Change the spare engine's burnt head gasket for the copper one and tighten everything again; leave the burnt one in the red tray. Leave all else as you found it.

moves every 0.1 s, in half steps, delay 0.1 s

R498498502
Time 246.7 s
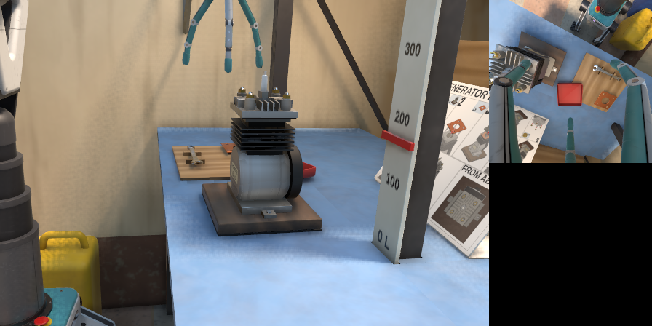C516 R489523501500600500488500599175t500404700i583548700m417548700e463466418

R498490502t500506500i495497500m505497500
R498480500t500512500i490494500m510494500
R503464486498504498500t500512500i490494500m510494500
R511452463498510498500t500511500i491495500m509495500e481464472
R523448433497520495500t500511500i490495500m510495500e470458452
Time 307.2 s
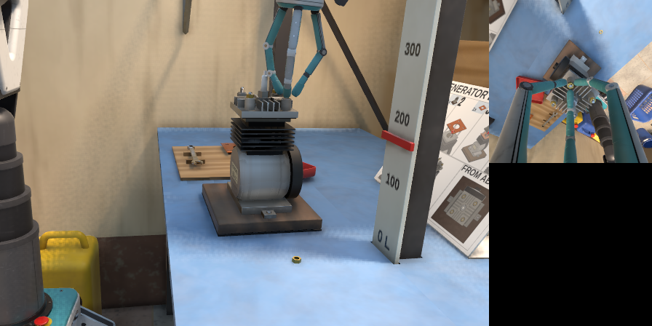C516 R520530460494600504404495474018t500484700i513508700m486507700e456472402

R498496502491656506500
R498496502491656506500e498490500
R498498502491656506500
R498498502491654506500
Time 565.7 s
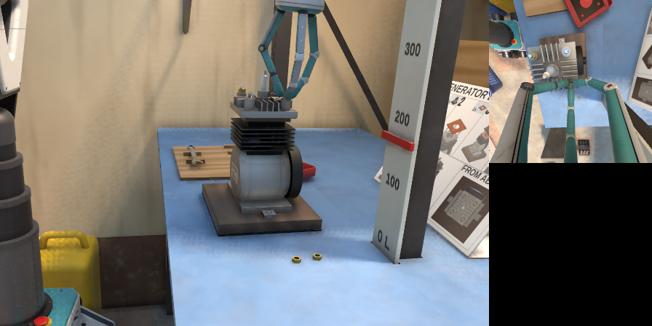C516 R520531461494600503587507450010t500488699i511505699m492507699e457476402

R497498504491654506500t500510497i486496495m512489494
R497498504491656506500i484496494m512486493
R497502504491656506500t500504499i490500497m509486495
R497504504489656506500t500503499i494498498m507493497e496498497
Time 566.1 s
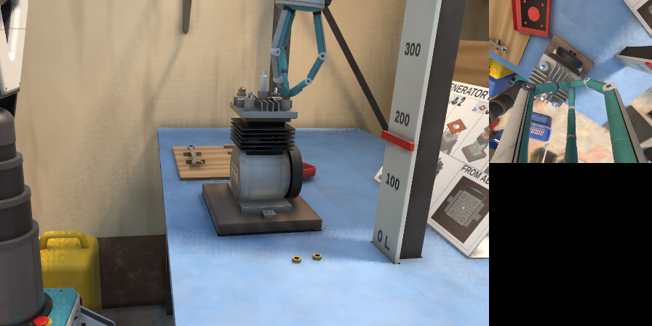C516 R520531461494600504518505402002t500492698i507503697m495506698e457475402

R498504502489654506500t500504499i492497498m508493497
R498504502489654506500t500505498i490496497m510492496
R497504504491656504500t500506498i488497496m510490495
R497506504491656504500
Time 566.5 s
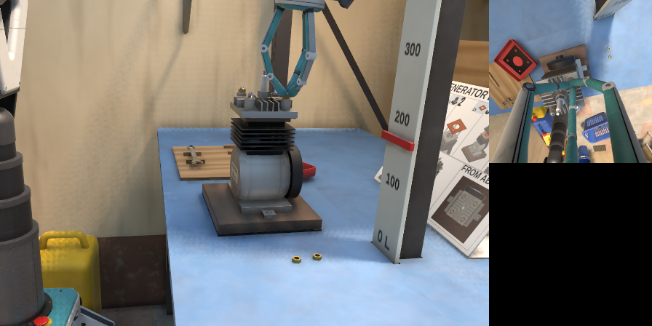C516 R520531461494600503437499422004t500493697i509499697m497509698e457474402

R495504503491656504500
R495504503491656506500e498496498
R496504501491656506500t500501500i492504499m501489498
R496504501491656506500
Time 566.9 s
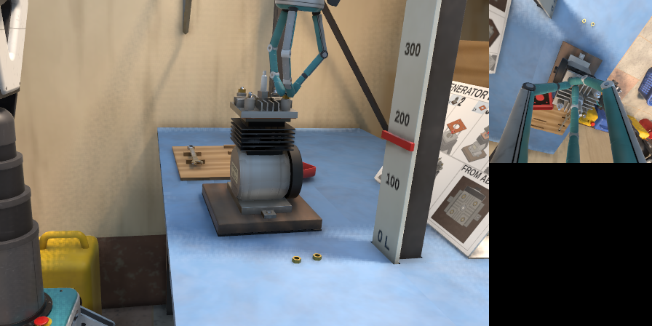C516 R520531461494600504400495499006t500494696i509495697m504511696e457474402

R496504501491656506500
R496504501491656506500m496493501
R497506504490656508500t500502500i493502498m496496501
R497504504491656506500i492504499m496493501
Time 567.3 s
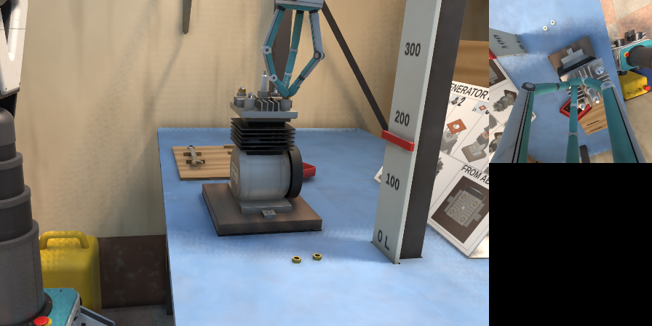C516 R520531460495600504435494576004t500493697i509496697m505506695e456473402

R497506504491656506500
R497506504491654506500e500496500
R497506504491646506500i494503499m497496501
R499506504493606505500t500501500i498501500m499499501
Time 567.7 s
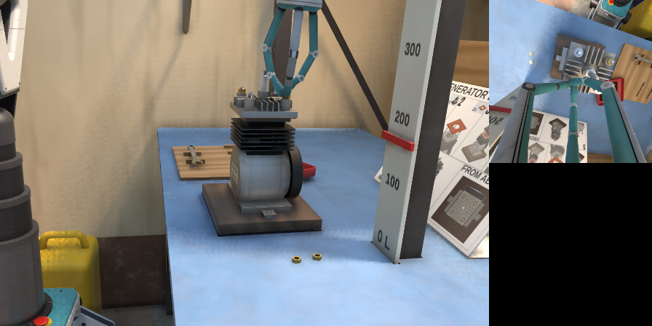C516 R520531461494600504516497599003t500493697i509497698m505506695e456472402

R500504502496562501500t500499500i501500500m500501500
Ri501501500m498501500
R498504502500508500500t500498500i501502500m497501500
Rt500497500i502502499m497501500
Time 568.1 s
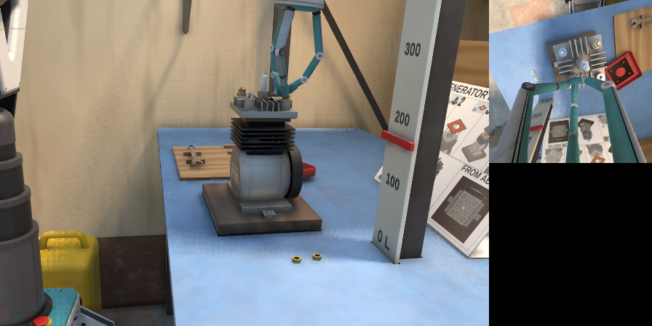C516 R520531461494600503551500586005t500493697i511497698m505507695e456471402

Rt500495501i502502500m496501501
Rt500495501m496501501
Rm495501502
Rt500499500m494502502
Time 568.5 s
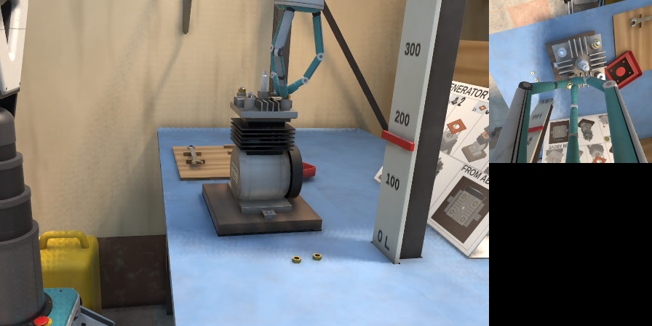C516 R520531461494600504551500586010t500487697i513499698m504507694e456471402

Rt500502500
Rt500503500m494502503
Rm493502503
hold
Rt500502499m492502503
R500494502
R500482502
R500456502500498500500m493502504
R498424502500496500500m497501502
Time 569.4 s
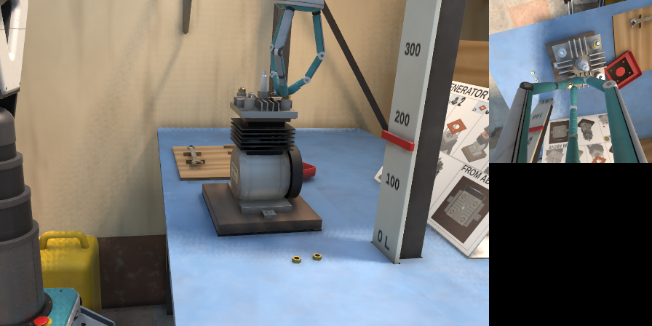C516 R520530461494600504551500586008t500491697i513499698m498509696e456471402

R501420486500472498500t500497502i501504501m495500501
R510450457503432496500t500495502i501506501m494499500
R519506432503396494500t500495502i501507501m494498501
R525560419505376493500m496499501
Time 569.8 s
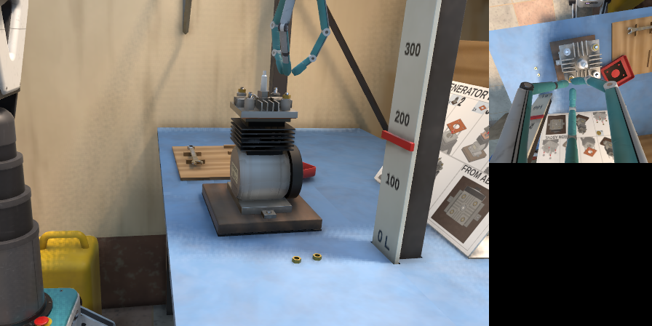C516 R520520459494600503539499592013t500488698i513503699m492509698e456467403

R525598421505368493500t500498501m497499501
R522620425503364492500i500501501
R522626427503362492500
R521628429501362492500i500501500e485552471
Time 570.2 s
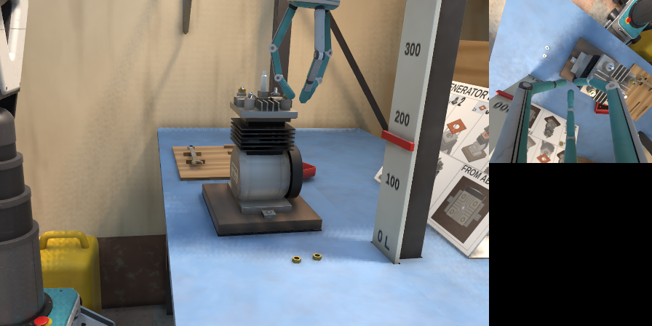C516 R525533445495600503469496595018t500484699i514507699m487508699e453474397

R521628429501362494500
R519630430501362494500
R519630428501362494500
R521630429501364494500
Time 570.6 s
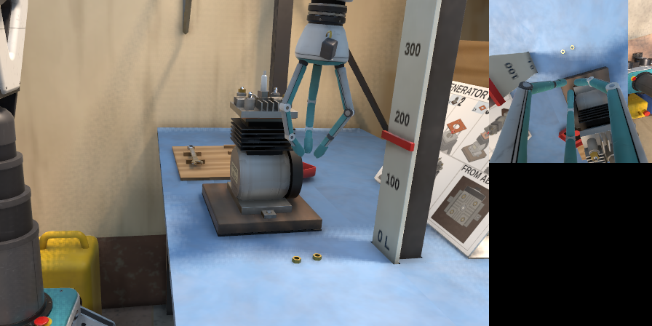C516 R529554434497600501412496546018t500484700i514508699m487508699e451482392

R519624432501368494500
R517618442499378494500
R510600455499404496500
R505576474499440496500
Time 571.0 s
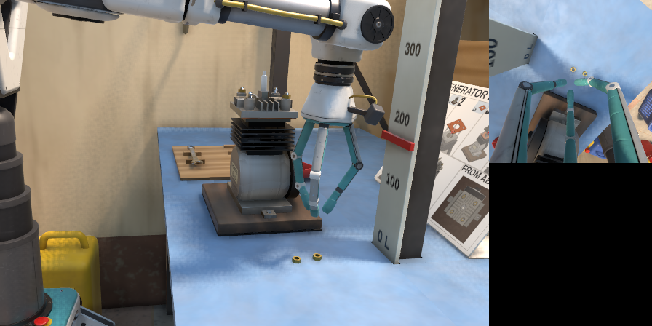C516 R532575422498600501403499475018t500484700i514508699m487508699e450491391

R502548488
hold
hold
hold
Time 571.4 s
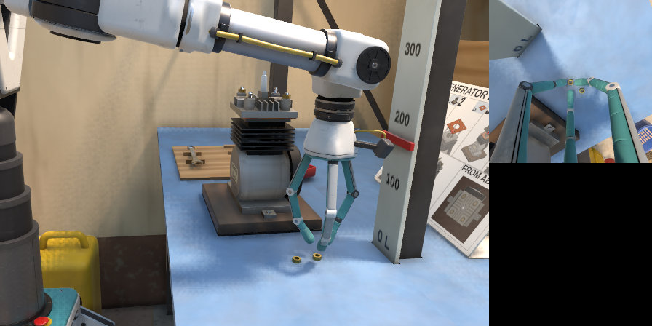C516 R534586418500600500413500451018t500484700i514508699m487508699e449496392

hold
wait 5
R496498501500504500500
R495502503500510500500
R495506503500514500500
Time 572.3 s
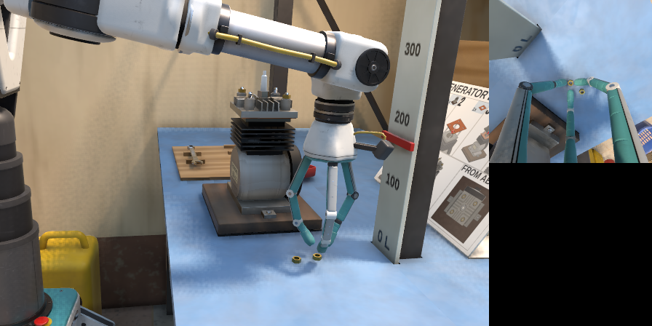C516 R534586418500600500413500451018t500484700i514508699m487508699e449496392

R497506504500518500500
R498506502500518500500
R496506501500520500500
R496508501500516500500
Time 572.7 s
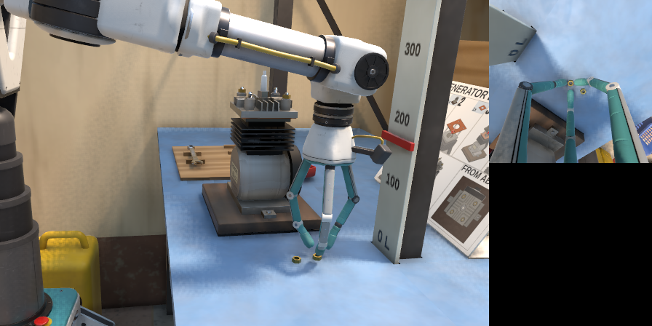C516 R533587419500600500409500459018t500484700i514508699m487508699e449496392

R496508501
R498508502
R497506504500502500500
R497504504
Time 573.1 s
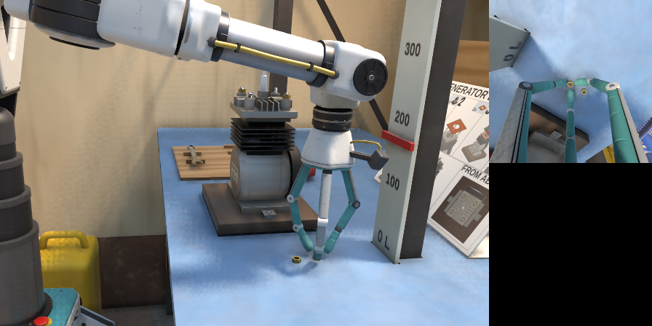C516 R533589418500600500406500465018t500484700i514508699m487508699e449497392

R498502502
R498502502
R498502502
R498502502
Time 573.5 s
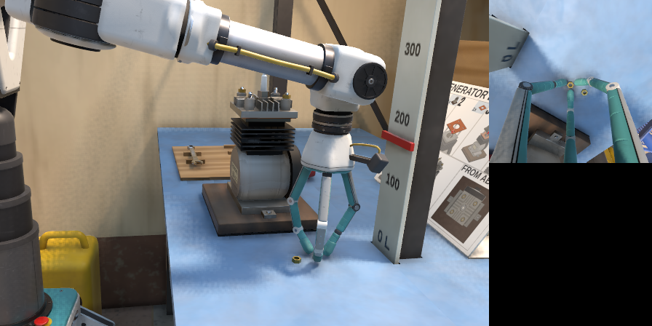C516 R533590419500600500406500466018t500484700i514508699m487508699e450498392

R498502502
hold
R498502502
hold
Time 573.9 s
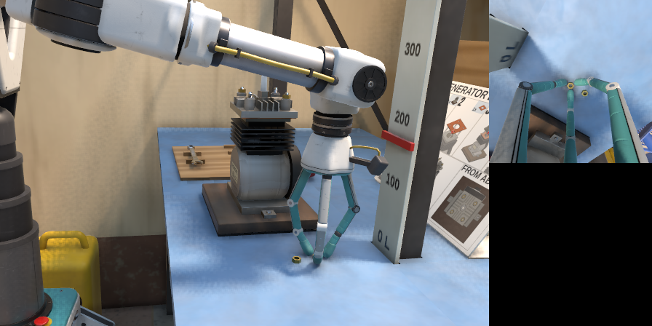C516 R533591419500600500406500466018t500484700i514508699m487508699e450498392

R496502501
hold
R498496502t500499500
hold
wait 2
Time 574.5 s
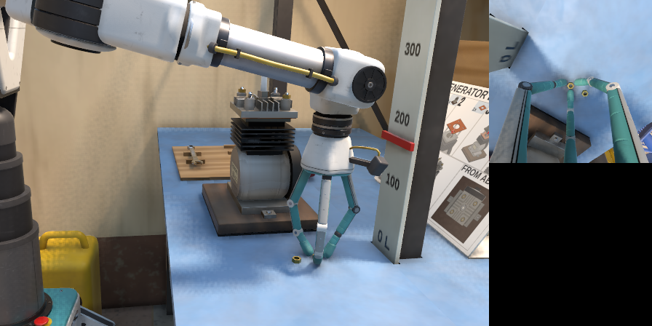C516 R533591419500600500406500466018t500484699i514508699m487508699e450498392

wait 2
Rt500503500i497498500m503498500
R496498501t500504500
Rt500505500i496498500m504498500
Rt500501500i501500500m500500501
Rt500501499i498499499m502499499
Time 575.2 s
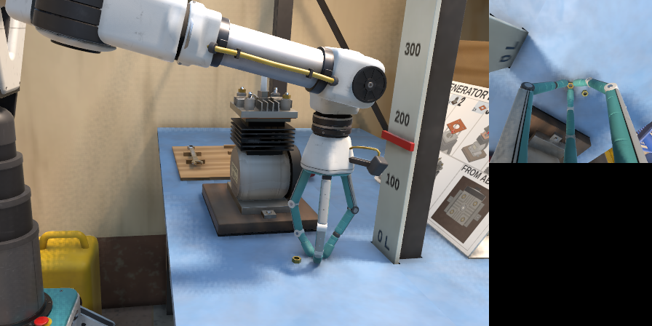C516 R533591419500600500406500466011t500488699i511506699m490506699e450498392

R498498502t500502499i497498499m503498499
R498496502
R498490502
R498484502
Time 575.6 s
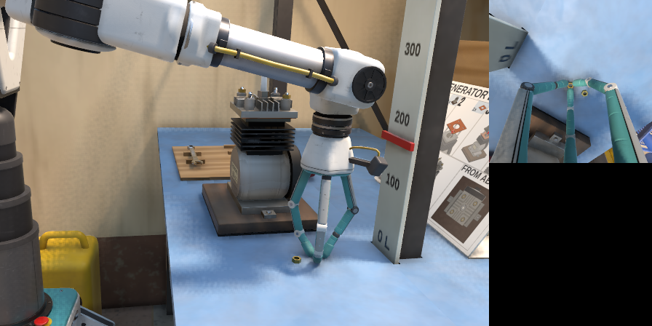C516 R533591419500600500406500466010t500488699i510506699m490505699e450498392

R498474502
R498470502
R498476502
hold
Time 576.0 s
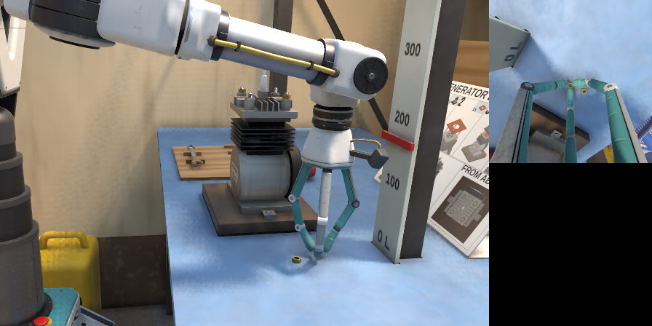C516 R533588419500600500406500466010t500488699i510506699m490505699e449497392

hold
hold
R495484505500488500500
R492468511500472500500
R484438519500440500500
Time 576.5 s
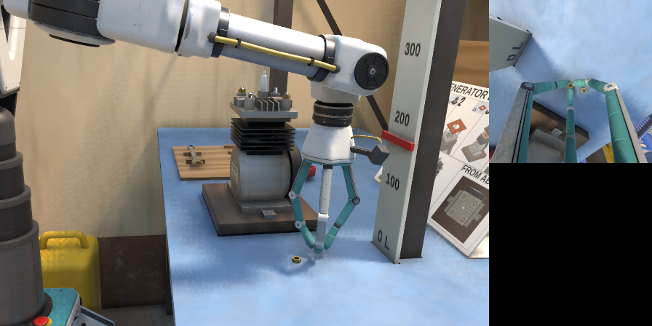C516 R533587419500600500407500464010t500488699i510506699m490505699e449496391

R476412528500412500500
R471386535500384500500
R466370539500368500500
R466362542500358500500
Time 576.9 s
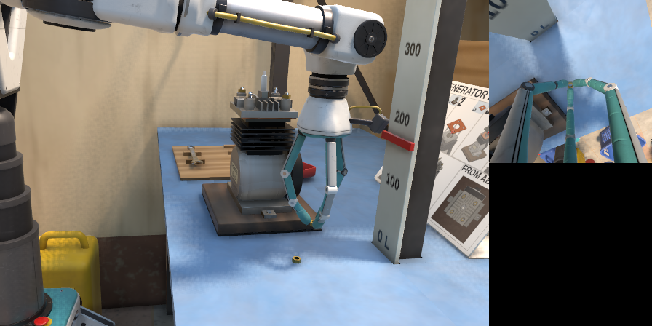C516 R530575422500600500429500429010t500488699i510506699m490505699e448491389

R464360542500354500500
R463358544500352502500
R463358544500350502500e500446502
R461358546500350502500e501442506
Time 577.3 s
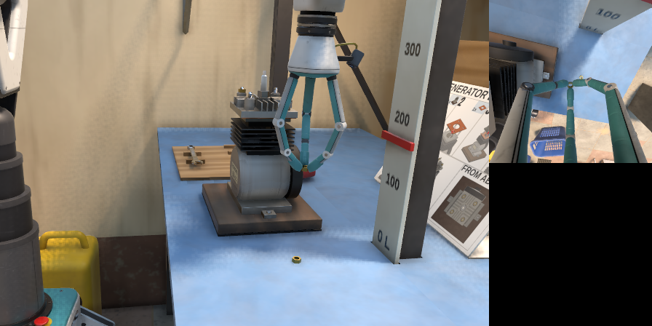C516 R525553429500600500502500400010t500488699i510506699m490505699e446483387

R458362549500350502500
R450370560500352500500
R440384574500352502500
R429404589500352502500
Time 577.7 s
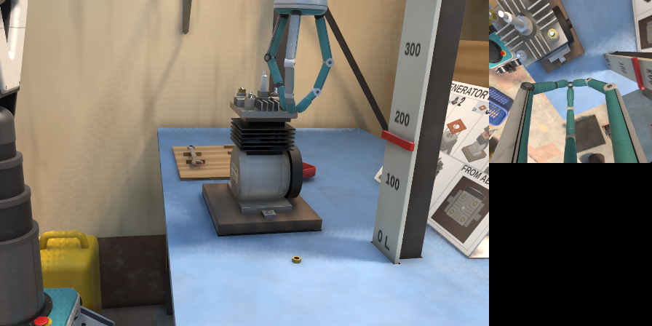C516 R519531437500600500576500435010t500488699i510506699m490505699e446474387

R421430597500354502500
R424472590500372502500
R437512576500398502500
R459538547500436502500
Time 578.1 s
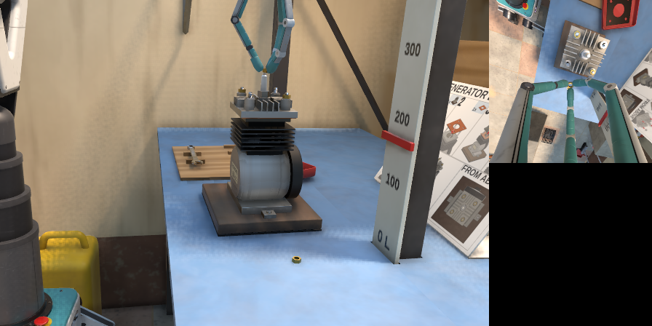C516 R508518451500600500599500510010t500488699i510506699m490505699e448470390

R477542524e497514493
R490528510e497512493
R495514503502498500500e494506491
hold
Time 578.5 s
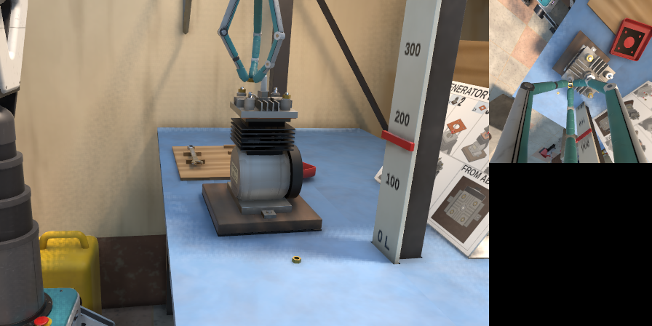C516 R503524457500600499593501537010t500488699i510506699m490505699e448472390

hold
hold
hold
hold
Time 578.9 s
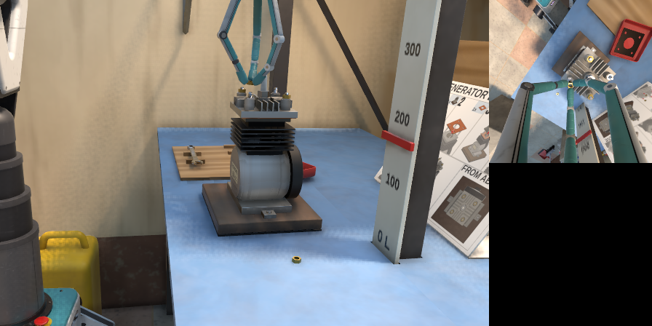C516 R503525457500600500593500537010t500488699i510506699m490505699e448472390

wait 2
R498500502500492500500
R498506502498482500500
R496510501498476500500
R495510503500476500500
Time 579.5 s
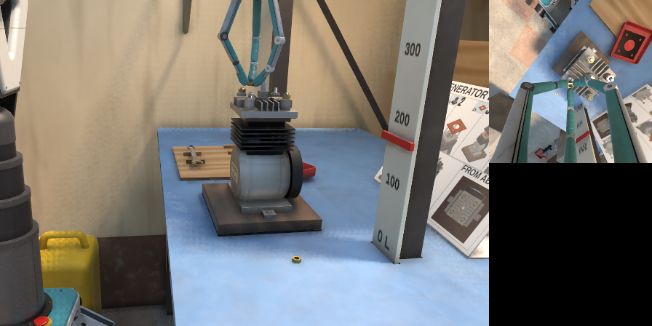C516 R503526457500600500591500542010t500488699i510506699m490505699e448472390

R495510503500482500500
R498508502
R498506502
R498504502
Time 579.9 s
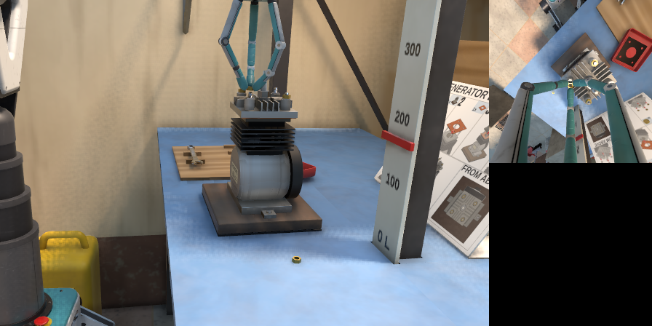C516 R503528457500600500586500551010t500488699i510506699m490505699e448473390

R498504502
hold
R498502502
R497502504
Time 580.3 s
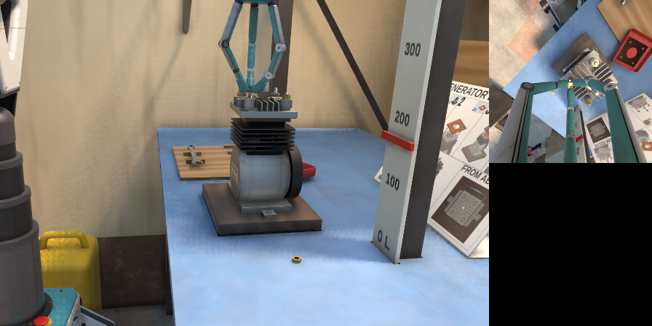C516 R503529457500600500586501551010t500488699i510506699m490505699e448474390

hold
hold
hold
hold
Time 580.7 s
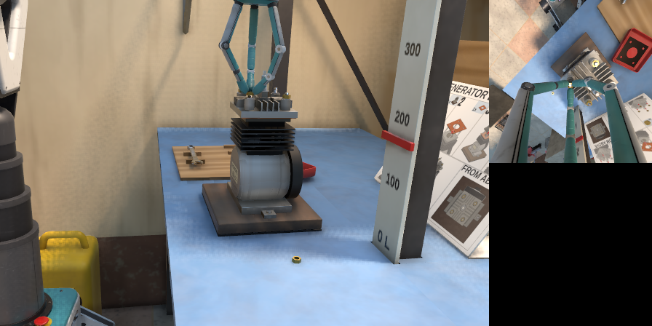C516 R503529457500600500586501551009t500489699i509505699m490505699e448474390

Rt500499500i500501500m501500499
Rt500497501i503502501m498501500
Rt500495501i505503501m496502500
Rm496502501
hold
R498498502500500498500m499501500
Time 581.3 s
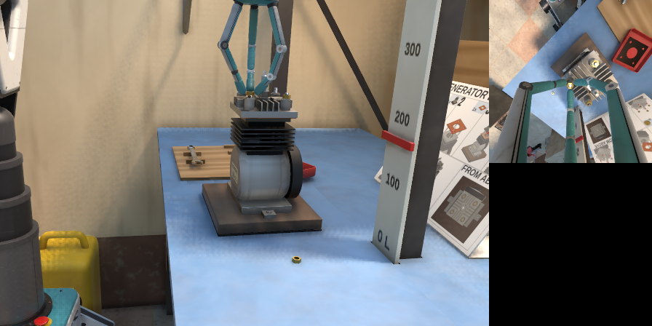C516 R502529457500600500586501551018t500484700i513508700m486507700e448474390

R496500499503500496500
R496502499507500495500
R494502497509500494500
R494504499509500494500t500503500i497498500m502499500
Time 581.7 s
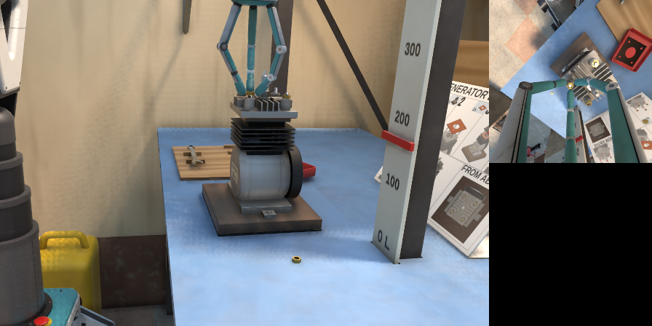C516 R503530457501600502586498551019t500484700i514508700m486508699e447474388

R496502499t500506500i495497500m504498500
hold
Ri497498500m504498500
Rt500504498i495497498m504498498
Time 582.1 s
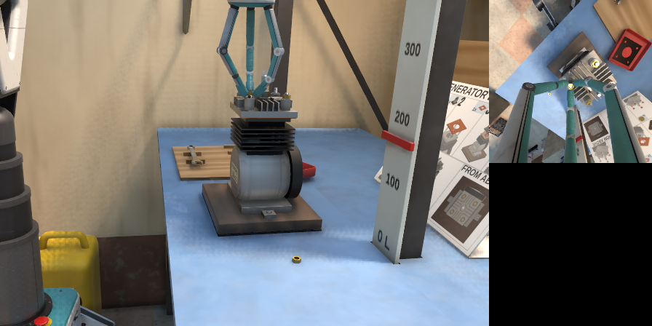C516 R502530457504600505586494551010t500489700i510506700m489506700e445476386

Rt500508496i489494495m510494496
R498498502502508500500t500512495i485491493m514492494
R498498502504548503500m514492494
R498496502503594505500
R497496504505630507500i485492493
R497496504504648509500i484493493m513491494e496492497
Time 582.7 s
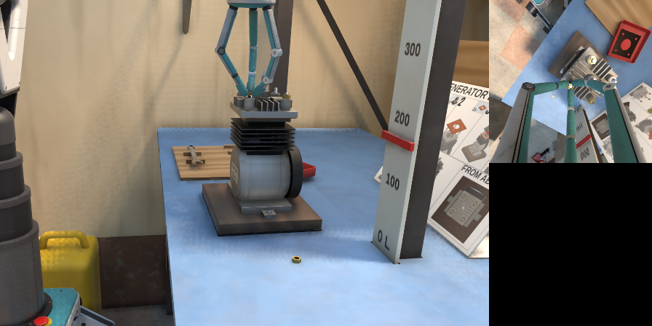C516 R502531457504600506595495531008t500490699i509504699m491506699e445476385

R498498502506654509500
R498496502506654509500
R498498502504654509500
R496496501504656509500
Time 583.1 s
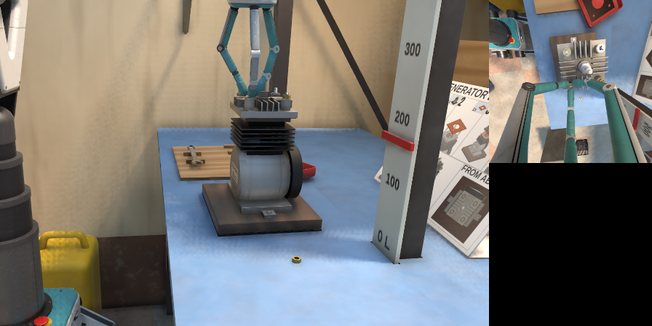C516 R503531457503600506587500450008t500490699i509505699m491506699e445475385

R496496501504656509500m512490495
R496496501505656507500e495494495
R496498501505656507500
R496496501505656507500
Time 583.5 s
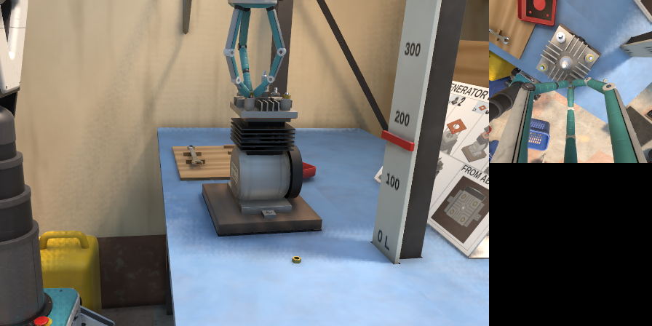C516 R503531457503600506518505402008t500490699i509505699m491506698e445475386

R496498501506656509500
R495498503506654509500e495496495
R495498503506654509500
R495496503504654509500i484494494
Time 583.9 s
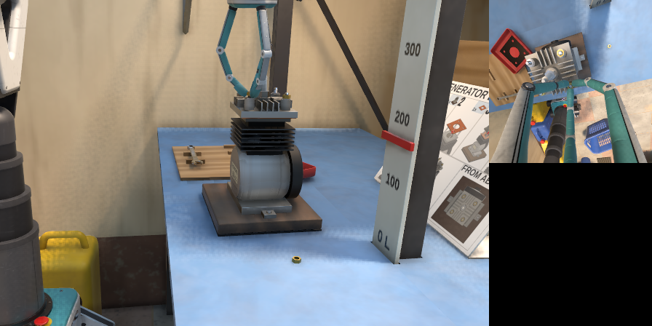C516 R503531457504600506436507423008t500490699i509504699m491505698e444474385

R495496503504656509500
R495496503504656509500
R495496503505656507500e495494495
R495498503507656507500
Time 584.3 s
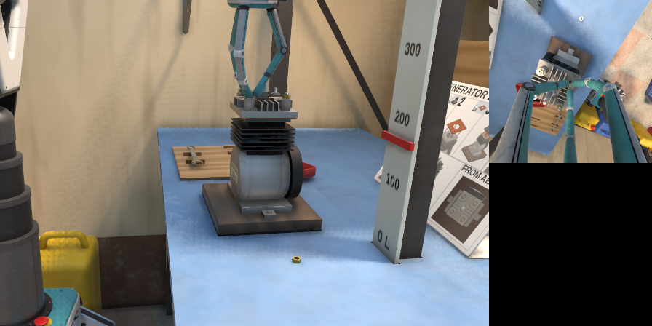C516 R503531457503600505400503500008t500490699i509505699m490505699e444473385

R497498504507656507500
R497496504506656509500
R497496504506654509500
R497496504504646509500t500508497i489495496m510494496e496492497
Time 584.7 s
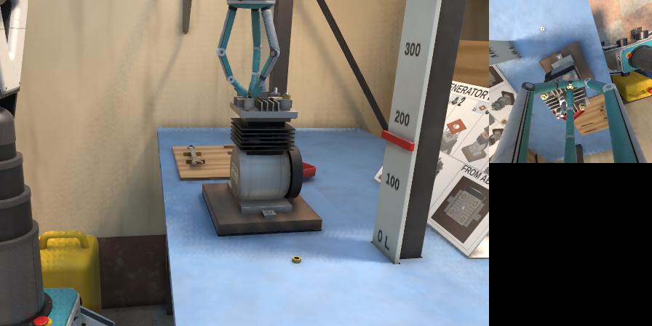C516 R502531457504600506435498576008t500490699i508505699m490505699e444472385

R497498504503606507500t500503499i496498499m504498499
R497496504502560502500t500499500i501500500m499500500
Rt500499500i501501500m499500500
R498498502500508500500t500498500i501501500m498501500
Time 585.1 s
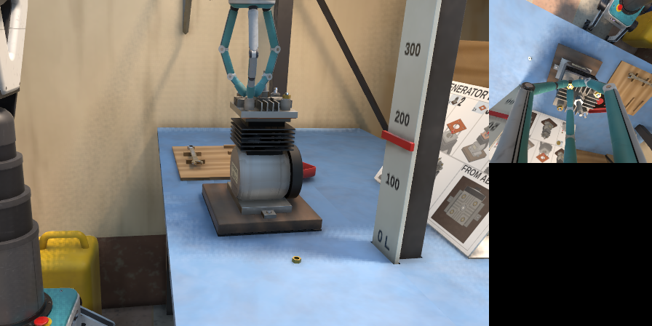C516 R502531457504600505495495600010t500489699i509505699m489505699e444471385

R498498502t500498500i502502500m498501500
hold
Ri502501500
R498498502500492500500t500499500i502501500m500501500
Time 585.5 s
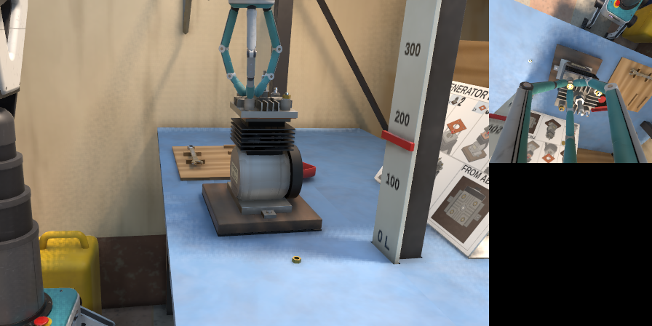C516 R502531457504600505499495600015t500486699i511507699m487506699e444471385

R498494502498452498500t500499500m500501500
R498490502497406495500
R498490502495370493500t500499500
R498492502496352491500e498502498
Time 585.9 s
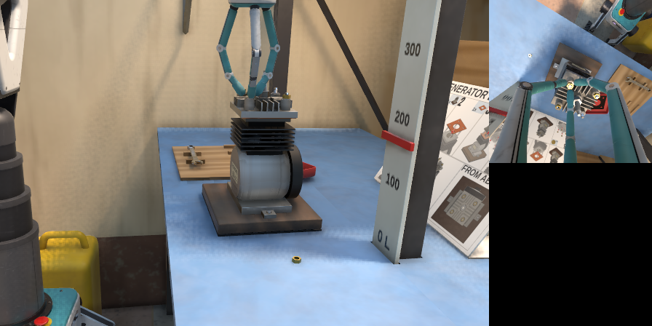C516 R502530457503600505478495597018t500485699i513508699m487507700e444471385

R497494504496346491500
R497496504494344491500m499502500
R496498501494344491500
R498498502494344491500
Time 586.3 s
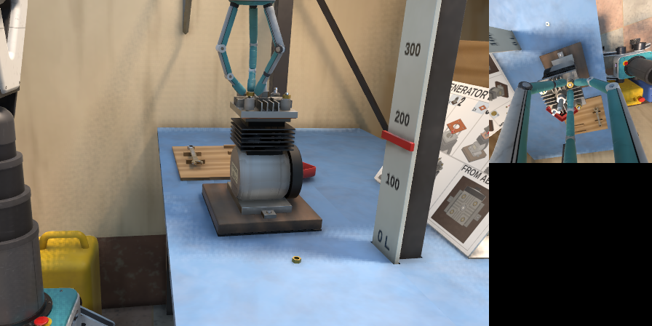C516 R502530457503600506413500549018t500484699i513508699m487507699e444471385

R498498502496344491500
R498498502496346491500e497506495
R498496502494346491500
R498496502494346491500
